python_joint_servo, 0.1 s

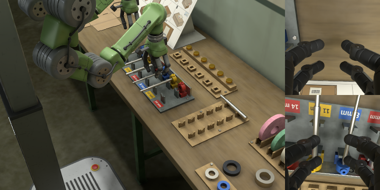R joints -17 -29 65 77 120 148 38, 409 -99 95, 0 0 -100, -15 99 0, 33, tips 18 -25 147, 18 25 147, -18 25 147, -18 -25 147. L joints 8 -8 46 79 112 158 14, 473 250 99, 0 -1 -100, -1 100 -1, 24, tips 18 20 147, 18 -20 147, -18 -20 147, -18 20 146. Torso joints 788. Base. Camera -182 -1154 1001, 34 68 -65, 88 -48 -4
right.servo_j([-0.289, -0.504, 1.129, 1.342, 2.098, 2.579, 0.659])
right.gripper.move(0.033)
right.move_thumb(0.018, -0.025, 0.147)
right.move_index(0.018, 0.025, 0.147)
right.move_middle(-0.018, 0.025, 0.147)
right.move_ring(-0.018, -0.025, 0.147)
left.servo_j([0.136, -0.147, 0.802, 1.379, 1.947, 2.759, 0.243])
left.gripper.move(0.024)
left.move_thumb(0.018, 0.020, 0.147)
left.move_index(0.018, -0.020, 0.147)
left.move_middle(-0.018, -0.020, 0.147)
left.move_ring(-0.018, 0.020, 0.146)
torso.move(0.788)
base.move(0.000, 0.000, 0.000)

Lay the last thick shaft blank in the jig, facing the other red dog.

right.servo_j([-0.147, -0.464, 1.176, 1.226, 2.145, 2.519, 0.330])
right.gripper.move(0.034)
left.move_thumb(0.018, 0.019, 0.147)
left.move_middle(-0.018, -0.021, 0.147)
